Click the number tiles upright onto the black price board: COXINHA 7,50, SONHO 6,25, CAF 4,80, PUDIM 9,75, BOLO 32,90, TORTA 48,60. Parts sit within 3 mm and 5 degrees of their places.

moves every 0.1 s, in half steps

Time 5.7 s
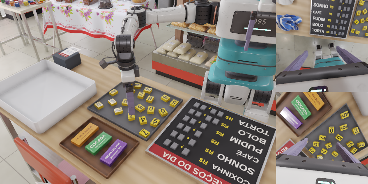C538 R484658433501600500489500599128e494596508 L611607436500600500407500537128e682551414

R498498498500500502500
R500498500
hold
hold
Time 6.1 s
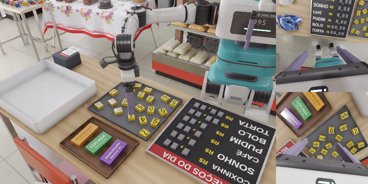C538 R484658433500600500489500599128e494596508 L611607436500600500407500537128e682551414

R500508500500500500460 L510500499
R500516500500500500460 L524500499
R500528500500500500460 L546500496
R502538500500500500460 L566500493
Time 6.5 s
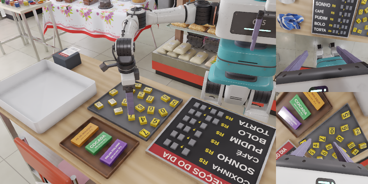C538 R484663433500600500489500599085e494597508 L619607435500600500407500537128e688552413

R502540502500500500460 L584500493e583514501
R500532500498500500467 L592500491e590518508
R500524500 L586500492e582522511
R500518500 L574500494
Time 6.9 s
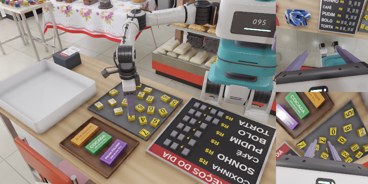C538 R484669433500600499489501599044e494599508 L638607434499600500407499537128e707557414

R500512500 L552500497
R500506500 L530500498
L514500498
R500502500
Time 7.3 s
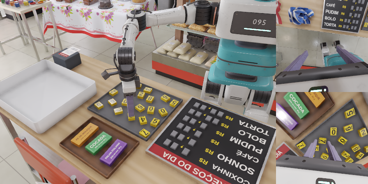C538 R484670433500600499489501599044e494600508 L644607433500600500407500537128e714560416

hold
hold
hold
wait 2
R500512502
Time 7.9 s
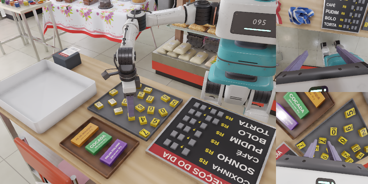C538 R484671433500600499489501599044e494600508 L644607433500600500407500537128e714560416

R501524504
R501534504
R500534502
R500524500
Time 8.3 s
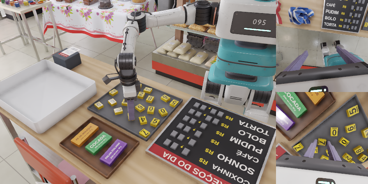C538 R484677434500600499489501599044e494602509 L644607433500600500407500537128e714560416

R500514500
hold
hold
R500500498500500500480
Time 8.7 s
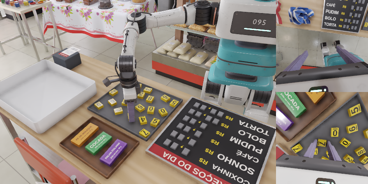C538 R484679434500600499489501599044e494602508 L644607433500600500407500537128e714560416

hold
R500500500
hold
hold
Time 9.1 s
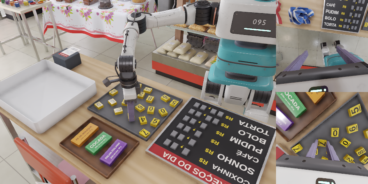C538 R484679434500600500489500599035e494602508 L644607433500600500407500537128e714560416

hold
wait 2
R500490500
R500482500
R500476500
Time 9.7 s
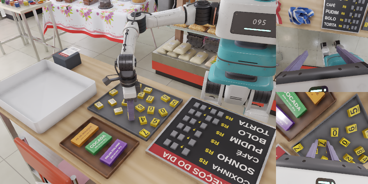C538 R484677434500600499489501599035e494602508 L644607433500600500407500537128e714560416

R502472500
R507470495502492500500
R514472486502480500500
R526476472500464500500
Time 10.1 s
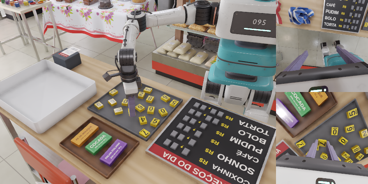C538 R486671432500600500482500598035e495600507 L644607433500600500407500537128e714560416

R537480463500448500500e506488467
R548484451500436500500e510486456
R555490444500428500500
R557496444500424500500
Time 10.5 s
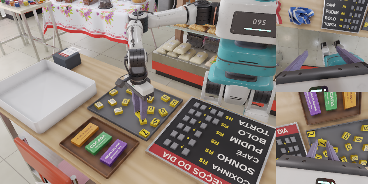C538 R496667422500600500439500579035e497598497 L644607433500600500407500537128e714560416

R557500444498424500500
R557500444498424500500
R557500444498422500500
R557500444500422500500e530496441
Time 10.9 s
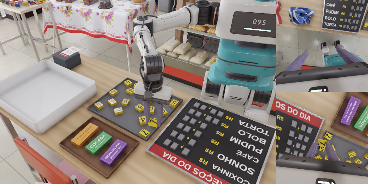C538 R509667410500600500405500531035e502599485 L644607433500600500407500537128e714560416

R557500444500424500500e534494441
R557500442498424500500e538498440
R557500444498422500500e541500444
R555502444498422500500
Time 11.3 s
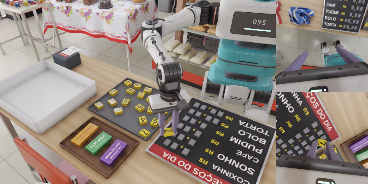C538 R522667397500600500404500472035e511599471 L644607433500600500407500537128e714560416

R555504444498424500500
R552506450500432500500
R543508458500442500500
R530510470498458500500
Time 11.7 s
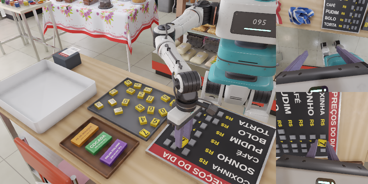C538 R533668386501600501431501428035e522600460 L644607433500600500407500537128e714560416

R518512481498474500500
R507512491
R502512498
hold
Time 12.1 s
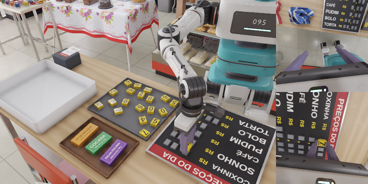C538 R535671383500600500440500420035e525601458 L644607433500600500407500537128e714560416

hold
R500500500
R500500500500498500500
hold
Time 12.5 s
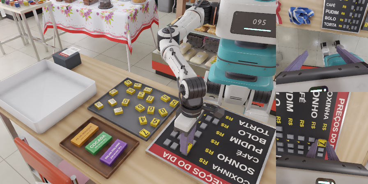C538 R535671383500600500440500420035e525602458 L644607433500600500407500537128e714560416

hold
hold
R500510498
R498518498
R498520500500498500500
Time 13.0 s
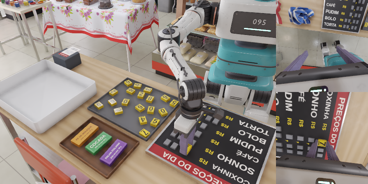C538 R535673383500600500440500420035e525603458 L644607433500600500407500537128e714560416

R500516500
R500516500
R500518500
R500522500
